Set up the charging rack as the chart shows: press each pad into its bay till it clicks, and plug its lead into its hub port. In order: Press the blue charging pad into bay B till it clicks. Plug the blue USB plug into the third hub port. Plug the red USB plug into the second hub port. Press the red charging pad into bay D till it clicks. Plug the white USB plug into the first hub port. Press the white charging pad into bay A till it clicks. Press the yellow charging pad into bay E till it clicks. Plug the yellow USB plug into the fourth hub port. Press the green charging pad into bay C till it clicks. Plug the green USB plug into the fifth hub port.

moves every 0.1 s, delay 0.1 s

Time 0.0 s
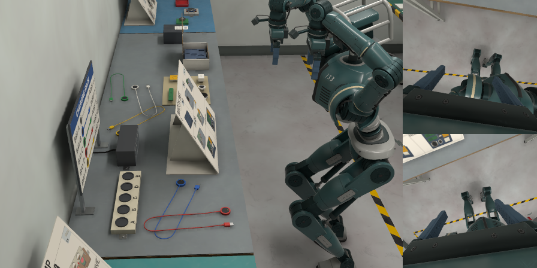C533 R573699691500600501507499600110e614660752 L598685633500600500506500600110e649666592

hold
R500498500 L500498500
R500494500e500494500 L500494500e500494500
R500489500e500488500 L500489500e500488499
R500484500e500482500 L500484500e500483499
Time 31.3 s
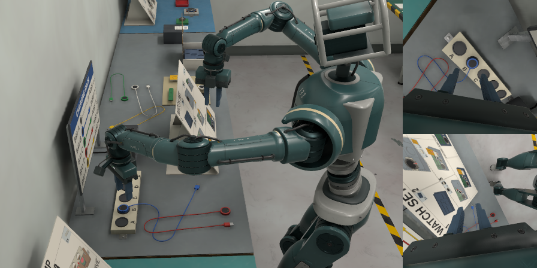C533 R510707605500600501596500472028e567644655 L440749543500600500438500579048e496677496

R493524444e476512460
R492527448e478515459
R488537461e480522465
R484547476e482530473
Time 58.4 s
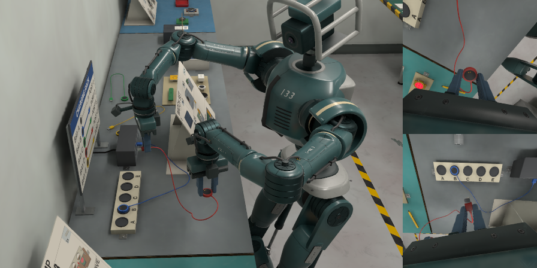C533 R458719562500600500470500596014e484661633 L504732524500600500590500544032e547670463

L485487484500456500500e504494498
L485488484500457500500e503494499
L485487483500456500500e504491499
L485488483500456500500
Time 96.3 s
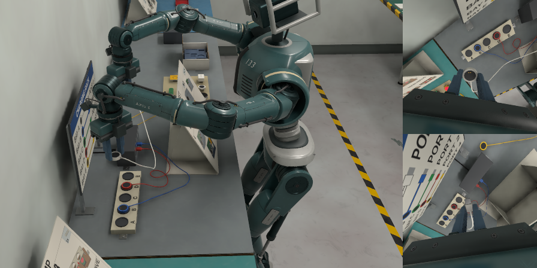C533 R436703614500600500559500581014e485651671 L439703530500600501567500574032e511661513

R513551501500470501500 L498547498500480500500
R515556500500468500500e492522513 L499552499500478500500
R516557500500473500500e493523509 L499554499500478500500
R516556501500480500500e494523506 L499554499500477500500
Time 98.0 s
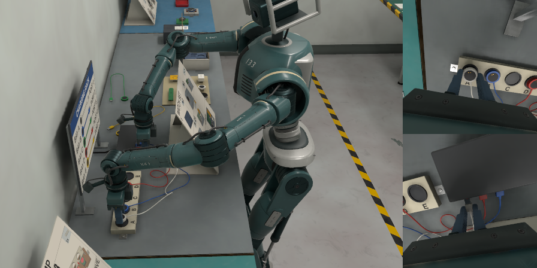C533 R450763614500600500496500600014e479679678 L438762528500600500500500600032e508684514

L501503500
L501506501
L501506501
L500505500
L500505500
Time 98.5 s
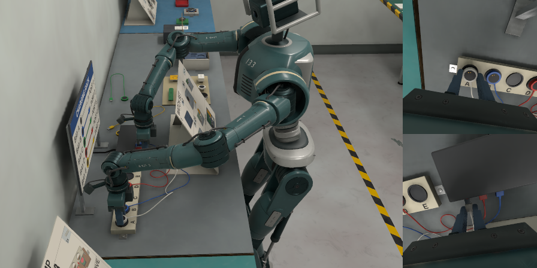C533 R450763614500600500496500600014e479679678 L438764529500600500500500600032e508684514

L500505500
L500504500
L500503500
L500503500500500500500
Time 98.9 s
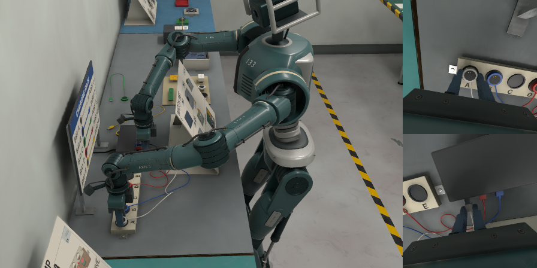C533 R450763614500600500496500600014e479679678 L438765528500600500500500600032e507685514

hold
L500503500500500500511
hold
hold
hold
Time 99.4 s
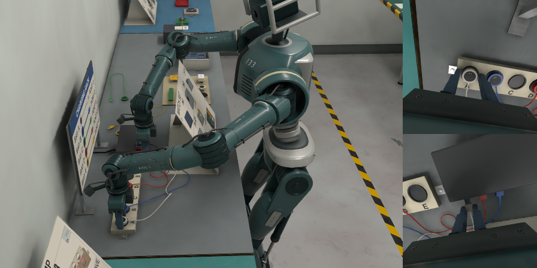C533 R450763614500600500496500600014e479679678 L438766528500600500500500600043e507685514

hold
L500496500
L500492500499500500469
L499493500
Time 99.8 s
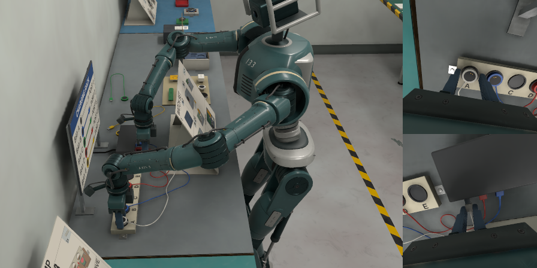C533 R450763614500600500496500600014e479679678 L438765528500600500500500600043e507685514

L500498500
hold
hold
hold
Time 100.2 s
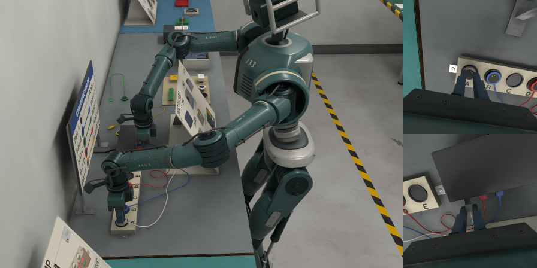C533 R450763614500600500496500600014e479679678 L438764529500600499500501600013e507684514

hold
L500504500
L500506500
L500505500
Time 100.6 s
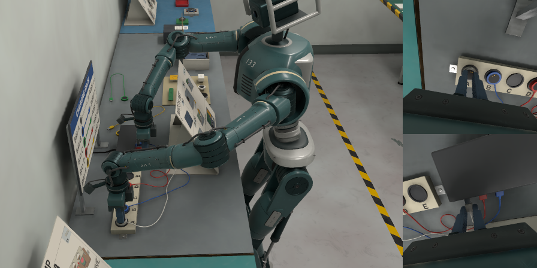C533 R450763614500600500496500600014e479679678 L438764529500600499500501600012e507685514

hold
hold
L500508500
L500511500
L500513500
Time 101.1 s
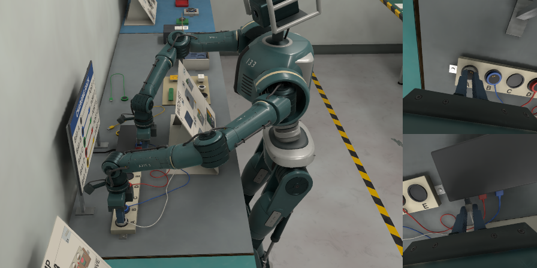C533 R450763614500600500496500600014e479679678 L438764529500600499500501600012e507685514

L500515500
hold
L500515499500500500500
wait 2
R494501499500500501500 L501503500500500500536
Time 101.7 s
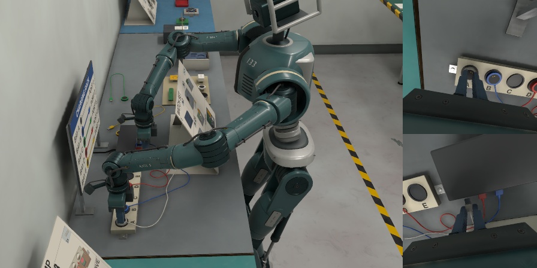C533 R450763614500600500496500600014e479679678 L438765529500600499499501600012e507685514

R491501498500499501500 L503491500
R492499499500499501500 L505476501e507484492
R496498500 L506465501
R497499501 L505469501
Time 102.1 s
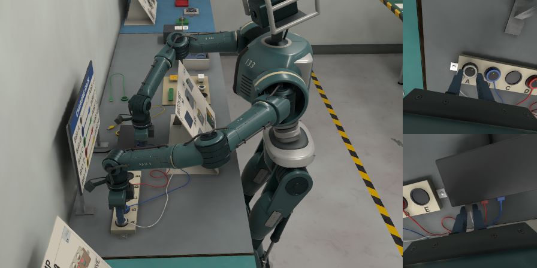C533 R447763614499600500495500600014e479680677 L439760529500600499499501600035e509682512

L503478500
R497500500 L501488500
R497501499
R496500499
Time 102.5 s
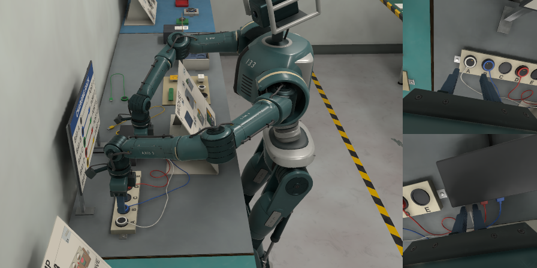C533 R447763614499600500495500600014e479680677 L441749529499600499499501600048e512678510

R496500500
hold
hold
hold
hold
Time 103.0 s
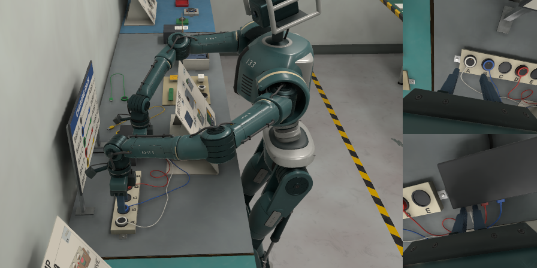C533 R446763614499600500495500600014e479681676 L441749529499600499499501600048e512678510

L499501500
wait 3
R493500500
R489500500
R488500500
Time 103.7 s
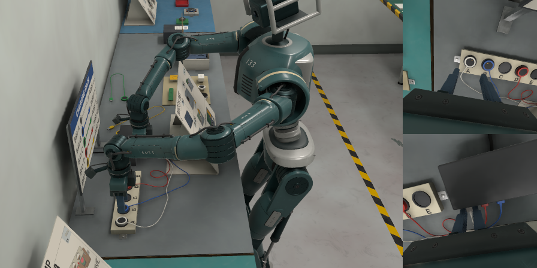C533 R446763614499600500495500600014e479681676 L441749529499600499499501600048e511678510

R487500500
hold
R492500500
hold
hold
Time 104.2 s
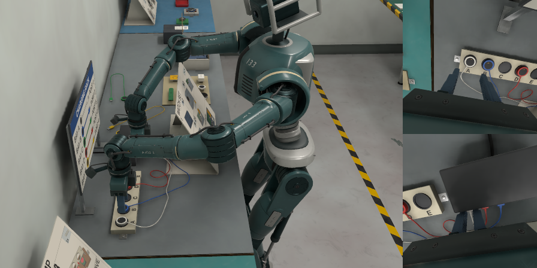C533 R444763614500600500495500600014e479682675 L441749529499600499499501600048e512678510

R497500500
R501500500
R502500500
hold
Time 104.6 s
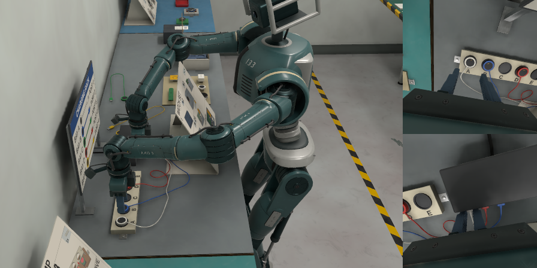C533 R444763614498600500495500600014e479681676 L440750529500600499499501600048e511678510

hold
R502499500500500500510
Re499495498 L500500500
hold
R500500500
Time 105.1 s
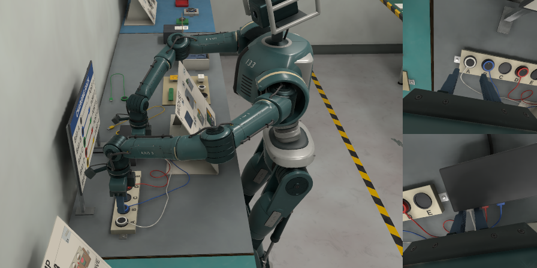C533 R445763614498600500495500600024e479680676 L440750529500600499499501600048e511678510

R501491501500500499500 L504495504
R505474501500500498500 L511486510e508491494
R506461504500499498524 L518476515500499500500e513486491
R503458512500498499500 L524470519e515486490
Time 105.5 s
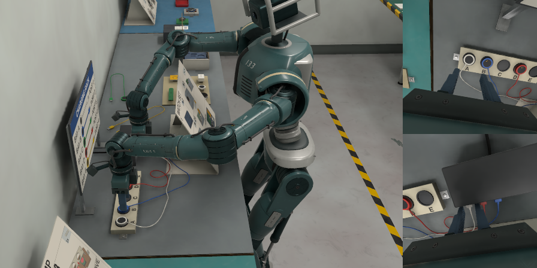C533 R446758614499600500495500600024e479676677 L443747531500600500499500600048e513677509

R494466527501495500500 L527469521500499500500e516488490
R482479543500492500500 L527468522
R476491554500488500500 L524471519500499499500
R476497558500485500500 L518477515500499499500
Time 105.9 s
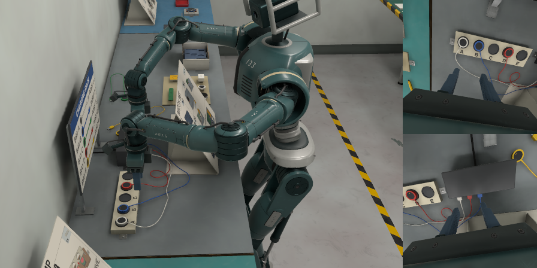C533 R443743625500600500488500599048e480668689 L454733540499600499498501600048e520671504

R478499558500482500500e507500538 L511486510
R480500559501480500500 L505494504
R481501559501479500500
R481502560500479500500
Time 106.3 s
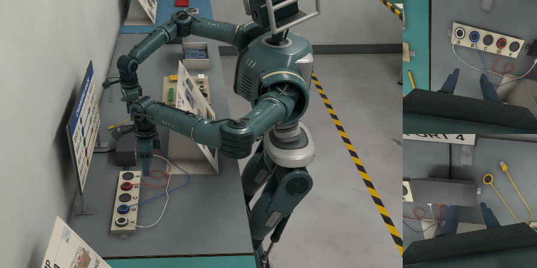C533 R433742651500600500462500593048e482669706 L459726544499600499497501600048e522669503

R481501560500479500500e510503526
R482501559501478501500
R484500552501480501500
R486501544501484500500
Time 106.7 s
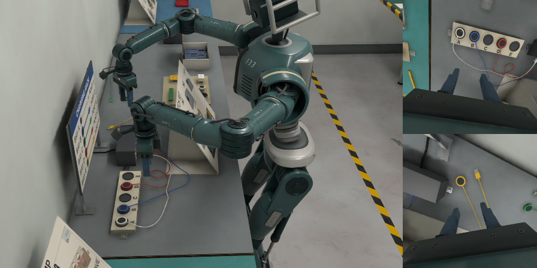C533 R425743678500600500434500575048e487671718 L459726544499600499497500600048e522669503

R491501528500490500500
R496500512
hold
R500500499501499500500
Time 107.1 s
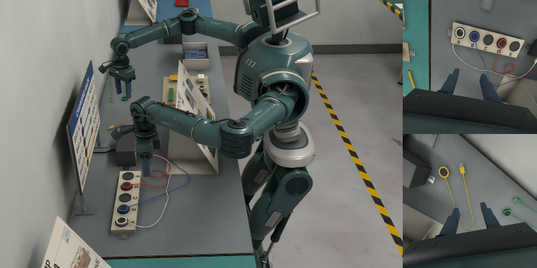C533 R421743691500600499423501564048e488673721 L459726544500600499497501600048e522669503

hold
hold
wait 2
L500499501
hold
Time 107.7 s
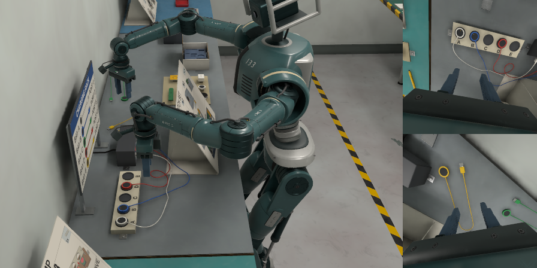C533 R421743691500600500423500563048e488673721 L459726544500600499497501600048e522669503

hold
hold
B499498503
B496493512
L501500500 B492486525
